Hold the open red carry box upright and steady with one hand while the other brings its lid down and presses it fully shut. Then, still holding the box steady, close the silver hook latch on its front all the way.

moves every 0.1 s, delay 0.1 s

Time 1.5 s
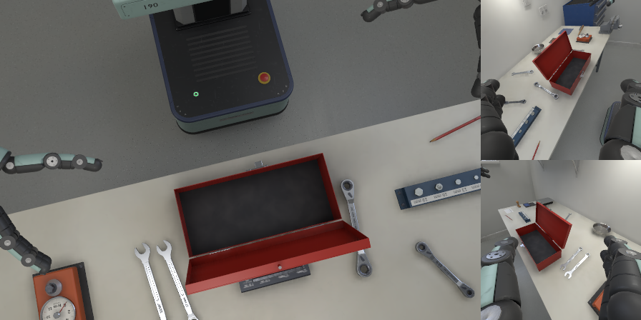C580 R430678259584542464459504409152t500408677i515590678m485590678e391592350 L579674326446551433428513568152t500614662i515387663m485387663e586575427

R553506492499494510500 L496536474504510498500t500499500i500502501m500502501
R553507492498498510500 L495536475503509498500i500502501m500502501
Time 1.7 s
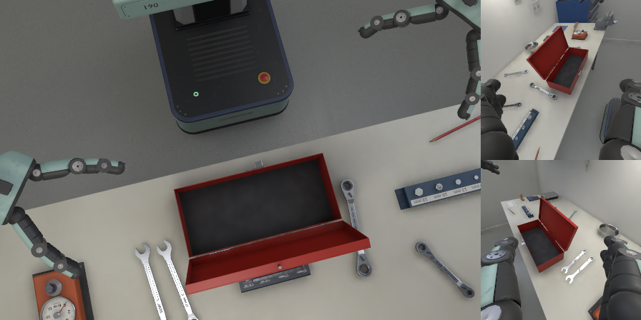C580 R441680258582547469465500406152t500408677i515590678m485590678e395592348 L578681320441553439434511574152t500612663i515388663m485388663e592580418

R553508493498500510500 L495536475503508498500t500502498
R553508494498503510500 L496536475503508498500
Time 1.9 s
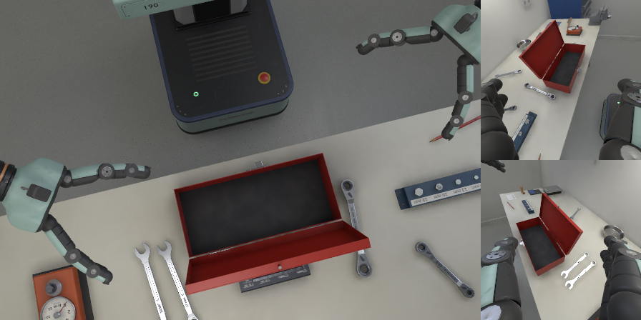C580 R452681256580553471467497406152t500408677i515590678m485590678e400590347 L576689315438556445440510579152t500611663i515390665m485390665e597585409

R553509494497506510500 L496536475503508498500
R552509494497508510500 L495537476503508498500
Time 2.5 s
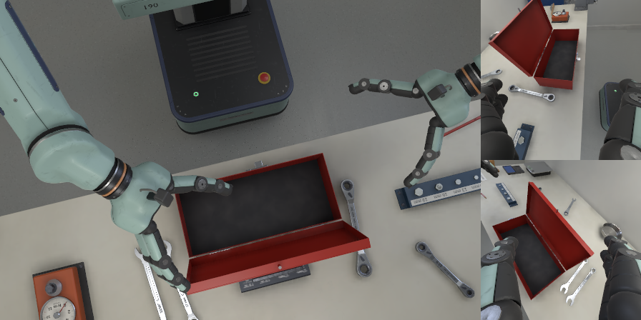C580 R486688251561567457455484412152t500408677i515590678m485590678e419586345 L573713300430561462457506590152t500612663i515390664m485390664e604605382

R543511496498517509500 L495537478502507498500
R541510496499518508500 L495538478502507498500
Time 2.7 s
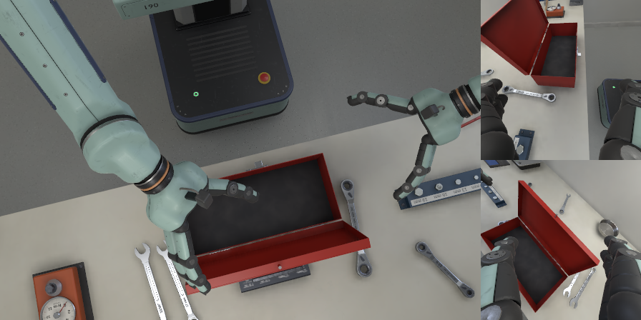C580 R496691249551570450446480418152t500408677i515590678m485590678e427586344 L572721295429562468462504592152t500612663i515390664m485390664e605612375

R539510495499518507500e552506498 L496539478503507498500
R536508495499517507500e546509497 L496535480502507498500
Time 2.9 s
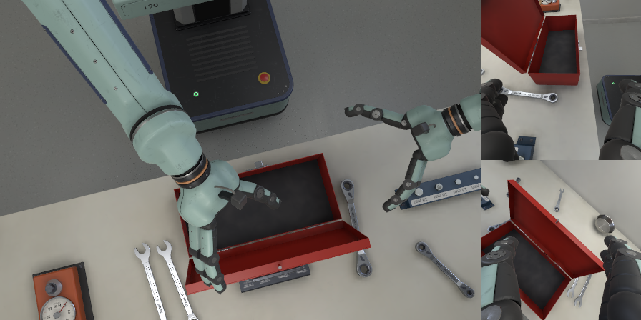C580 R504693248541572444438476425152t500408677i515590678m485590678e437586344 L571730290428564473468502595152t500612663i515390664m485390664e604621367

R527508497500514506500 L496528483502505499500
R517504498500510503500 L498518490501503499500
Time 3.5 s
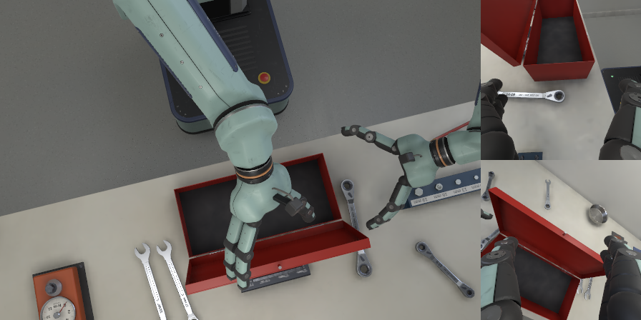C580 R516696247522574437425471440152t500408677i515590678m485590678e454590343 L570742283427566482476500597152t500612663i515390664m485390664e601636357

R501502498 L488510497499500505500t500499502i500503503m500503503
R502506495 L476520493497500510500t500497503i500504504m500504504
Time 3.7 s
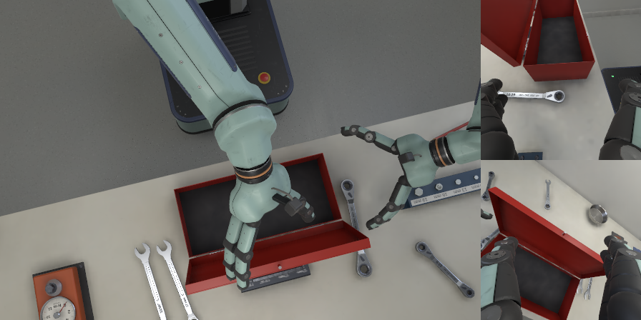C580 R516696247522574437426471440152t500408677i515590678m485590678e454590343 L570742283427566482476500597152t500612663i515390664m485390664e601635357

R503509492 L469526491497500513500t500496504i500505504m500505504
R503510491 L469523492497500512500t500494505i500507505m500507505
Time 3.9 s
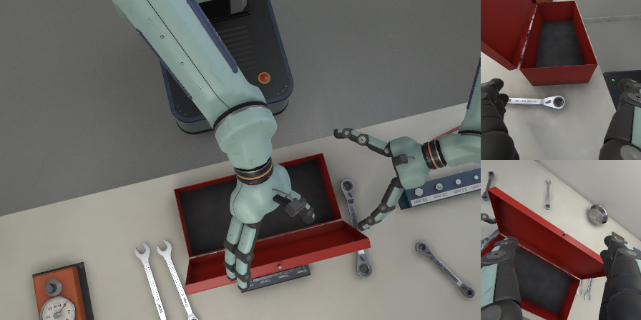C580 R516697246522574437426471440152t500408677i515590678m485590678e455591342 L564746282422560481476500597152t500611664i515392667m485392667e602642356

R503510491 L473518494498500508500t500494504i500507504m500507504
R503510491 L480513495t500492505i500506504m500506504
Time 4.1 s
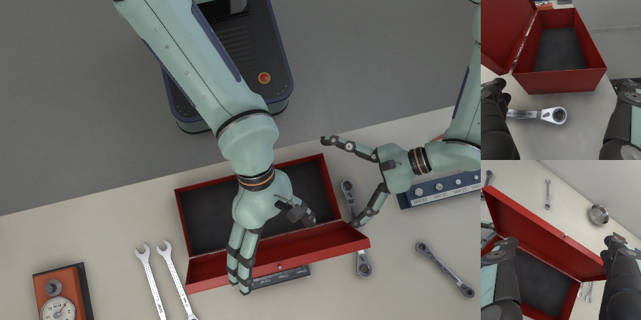C580 R517700244522574437426471440152t500408677i515590678m485590678e456592340 L557751280417552480477500597152t500608667i515395669m485395669e603651354

R503510491 L489507497t500493504i500505503m500505503
R503510491 L496502499i500504503m500504503
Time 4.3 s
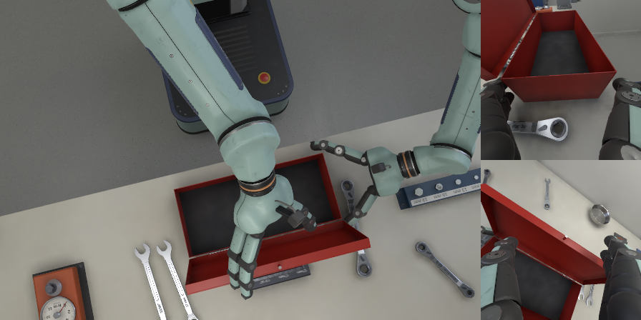C580 R518702242522574437426471440152t500408677i515590678m485590678e457595338 L553754279416550480477500597152t500603670i515399672m485399672e602655353

R503509492 Lt500497503i500499500m500504503
R503508493 Lt500498502m500504503
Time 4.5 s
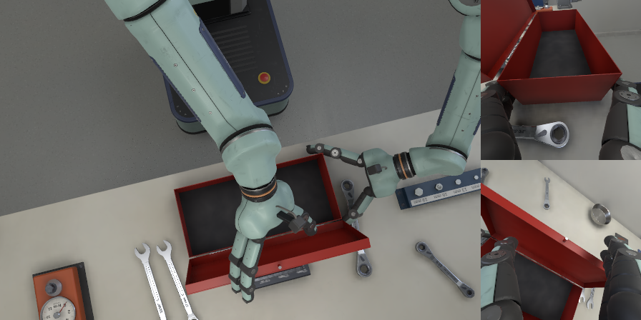C580 R518704240522574437426471440152t500408677i515590678m485590678e459597337 L552755279416550480476500597152t500599672i515401673m485402673e602655352

R502507494 Lt500496502i500499499m500506503
R502506494 Lt500498501m500507503
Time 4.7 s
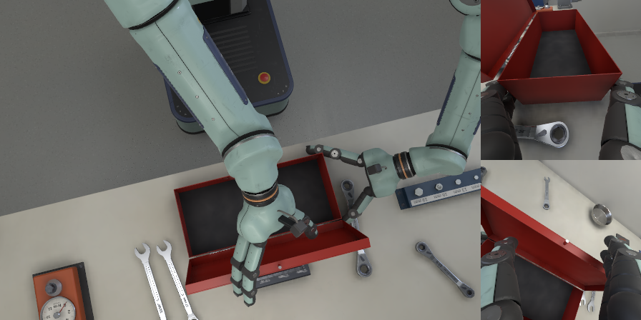C580 R519706238522574437426471440152t500408677i515590678m485590678e460598335 L552755279416550480476500597152t500598674i515399672m485404675e602655353

R501505495 Lm500506502
R501504496 Lt500496502i500505503m500504502
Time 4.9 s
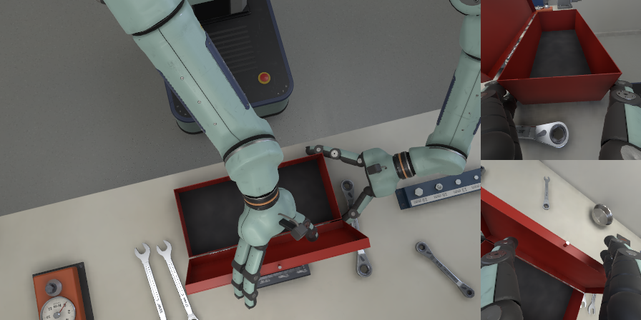C580 R520707237522574437426471440152t500408677i515590678m485590678e460600334 L552755279416550480476500597152t500597674i515399672m485407677e602655353

R501503497 Lt500483506i500514506m500511504
Lt500471509i500522508m500520506
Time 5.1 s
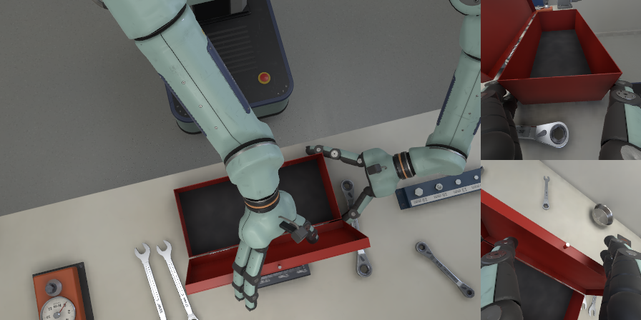C580 R520708236522574437426471440152t500408677i515590678m485590678e461601334 L552755279416550480476500597152t500597674i515400672m485408677e602655353

R500501499 Lt500470509i500522508m500524507
Li500521507m500525507
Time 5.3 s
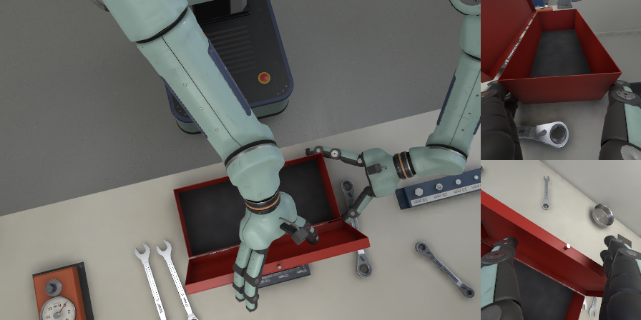C580 R520709236522574437426471440152t500408677i515590678m485590678e461601333 L552755279416550480476500597152t500591676i515405674m485409677e602655353

Lm500525507
hold
R500500501 Li500518507
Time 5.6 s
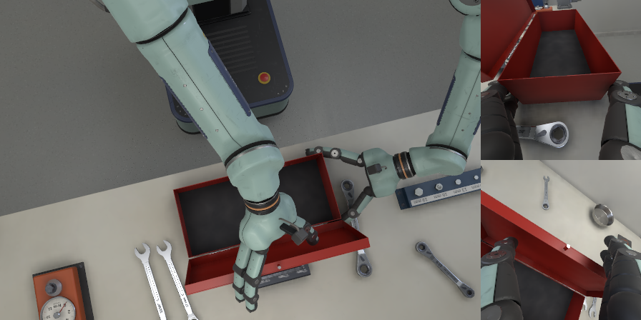C580 R520709236522574437426471440152t500408677i515590678m485590678e461601333 L552755279416550480477500597152t500591676i515406675m485410678e602655353

R498500506
R496499513
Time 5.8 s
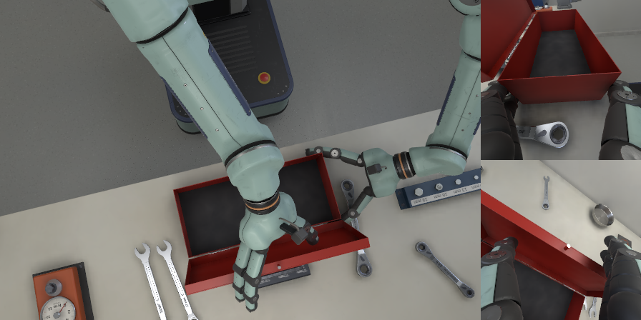C580 R520709236522574437426471440152t500408677i515590678m485590678e461601333 L552755279416550480477500597152t500591676i515406674m485410678e602655352

R494497520
R493495525499501500500
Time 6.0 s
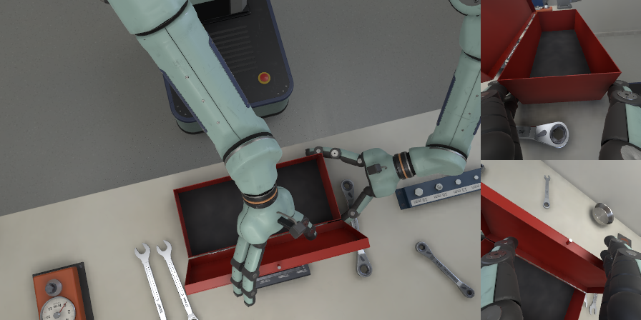C580 R519709239522574436426471440152t500408677i515590678m485591678e461600335 L552755279416550480477500597152t500591676i515405674m485410677e602655352

R492495530498503500500
R492495533498504499500m500498501
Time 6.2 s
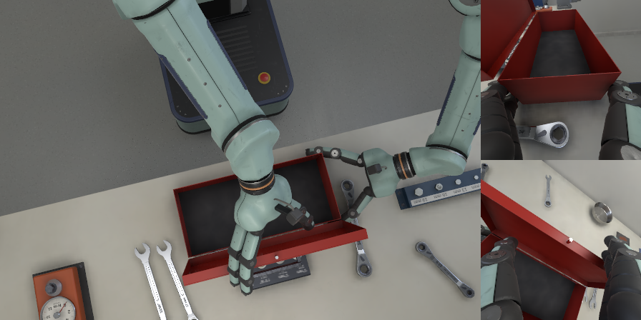C580 R517707245522573435426470441152t500408677i515590678m485592677e461596338 L552755279416550480477500597152t500591676i515405674m485410677e602655352

R491496533497504498500
R491497533496504498500m500497501
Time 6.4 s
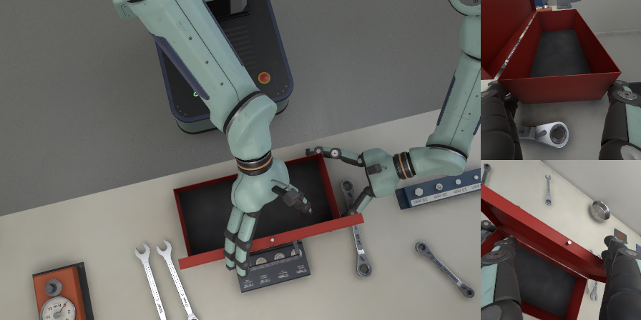C580 R516706252521572433424469443152t500408677i515590678m485592678e459593341 L552755279416550480477500597152t500591676i515405674m485410677e602655352

R492502533497504499500
R492507533497503499500
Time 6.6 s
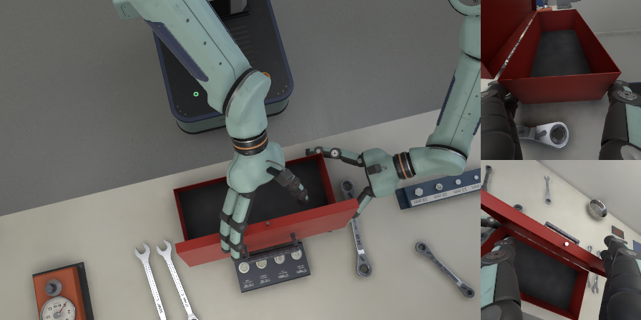C580 R514705259520569430422468446152t500408677i515590678m485590678e455590343 L552755279416550480477500597152t500591676i515405674m485410677e602655352

R493514531498502499500
R492520528499502499500m500501500
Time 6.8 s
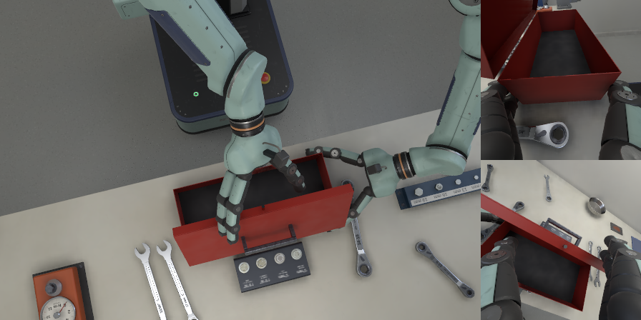C580 R512707266519567429421468448152t500408677i515590678m485589678e455589344 L552755279416550480477500597152t500591676i515405674m485410677e602655352

R494525525
R495527522
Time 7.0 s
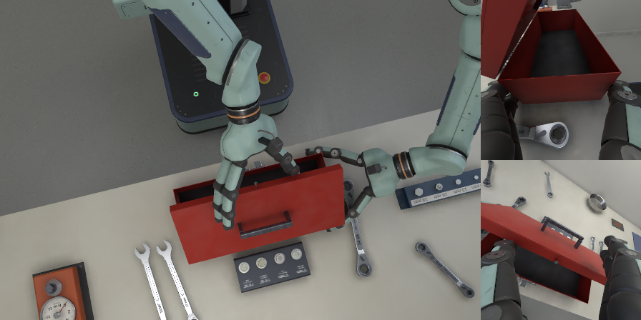C580 R511712272518567428420468450152t500408676i515590678m485590678e455590343 L552755279416550480477500597152t500591676i515405674m485410677e602655352

R495528518
R496528515
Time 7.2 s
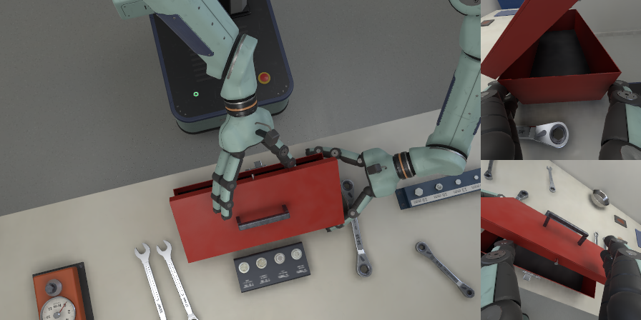C580 R510718276518567428420468450152t500408677i515590678m485591678e457592341 L552755279416550480477500597152t500591676i515405674m485410677e602655352

R497527512500500500500 Lm500526507
R497525510
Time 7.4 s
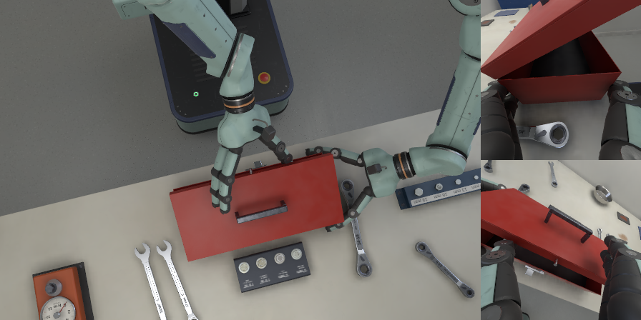C580 R509724280518567428420468450152t500408676i515590678m485590678e460596338 L552755279416550480477500597152t500591676i515405674m485410677e602655352

R497518509
R497511510
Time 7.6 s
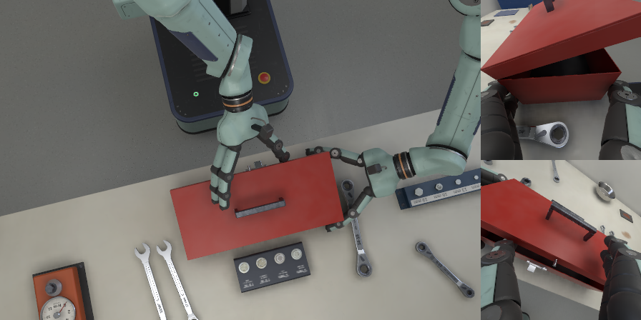C580 R508729282518567428420467449152t500407676i515590678m485590678e462600335 L552755279416550480477500597152t500591676i515405674m485410678e602655352

R498507509
R498506508
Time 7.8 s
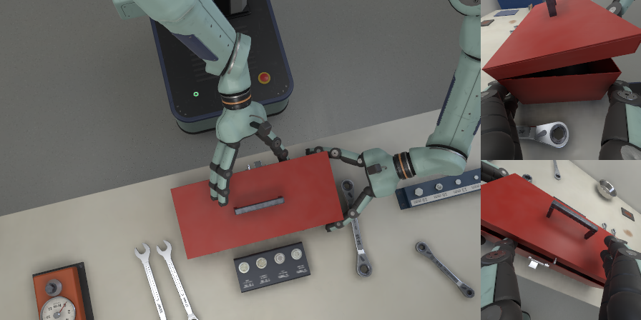C580 R508731284518567428420467449152t500407676i515590678m485590678e464601334 L552755279416550480477500597152t500591676i515405674m485410678e602655352

R498506507t500501501
R498507506
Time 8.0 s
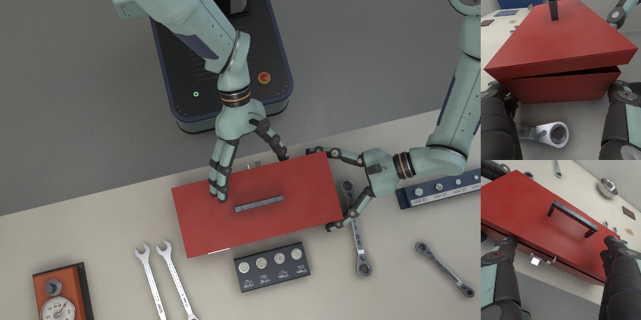C580 R507733285518567428420467449152t500407676i515590678m485590678e464602334 L552755279416550480477500597152t500591676i515405674m485410678e602655352

R498513506t500501500
R499518505
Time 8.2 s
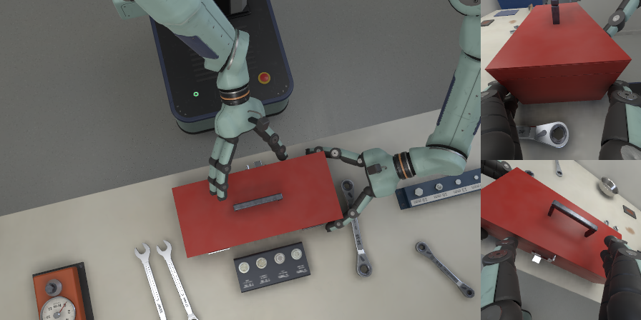C580 R507734287518567428420468450152t500408677i515590678m485590678e465603333 L552755279416550480477500597152t500591676i515405674m485410678e602655352

R499519503
R499516501t500499500
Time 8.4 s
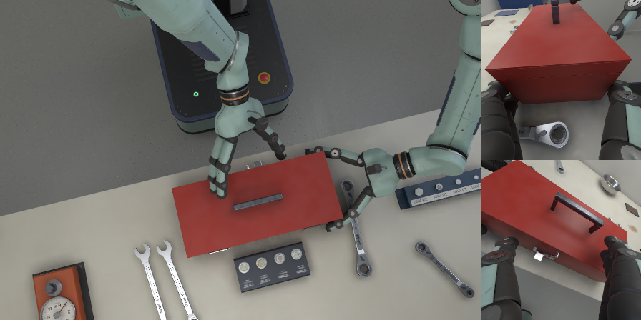C580 R507739288518567428420468450152t500409677i515590678m485590678e467607332 L552755279416550480477500597152t500591676i515405674m485410678e602655352

R499509500
hold
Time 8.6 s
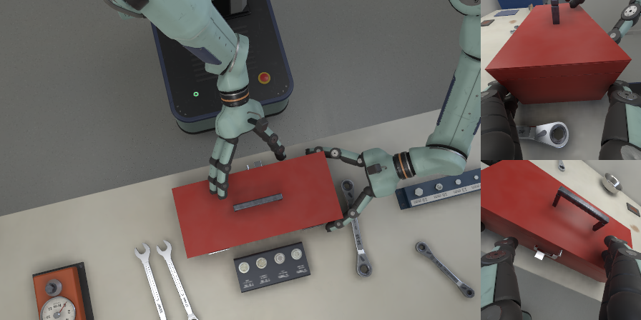C580 R507741288518566427420467450152t500408677i515590678m485593677e469609330 L552755279416550480477500597152t500591676i515405674m485410678e602655352

R498504500
Rm500496502 Li500518507m500527508
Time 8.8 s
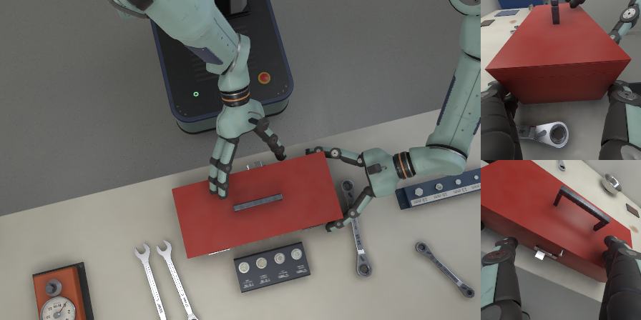C580 R507741288518566427421466449152t500408677i515590678m485594677e470610330 L552755279416550480477500597152t500591676i515405674m485410678e602655352

Rm500495502
Rm500494502
R498502501m500493502
